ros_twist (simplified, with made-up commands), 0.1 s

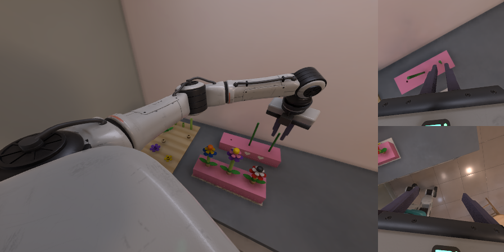R 366 -246 339, 0 0 -100, 0 -100 0, 128. L 661 143 174, 35 2 -94, 10 -100 1, 22. Base. Head 51 40. Camera 123 66 551, 48 60 -64, 78 -63 0

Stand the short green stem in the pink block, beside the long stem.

right_twist: {linear: {x: 0.000, y: 0.000, z: 0.000}, angular: {x: 0.00, y: 0.00, z: 0.00}}
right_gripper: {position: 0.128}
left_twist: {linear: {x: -0.070, y: 0.098, z: 0.125}, angular: {x: 0.04, y: 0.06, z: 0.10}}
left_gripper: {position: 0.030}
cmd_vel: {linear: {x: 0.000, y: 0.000}, angular: {z: 0.00}}
head: {pan: 0.00, tilt: 0.00}
